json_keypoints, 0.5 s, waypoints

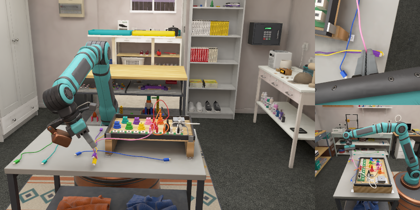R 744 362 85, -36 35 -87, 70 72 0, 1. Camera 1610 1023 568, -87 -39 -29, -42 91 2
{"arm": {"points": [787.1, 320.5, 189.1, 736.9, 354.3, 84.9, 751.6, 369.6, 84.9]}}

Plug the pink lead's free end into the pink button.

{"arm": {"points": [791.5, 315.9, 224.5, 747.8, 344.7, 116.1, 761.7, 359.1, 116.1]}}
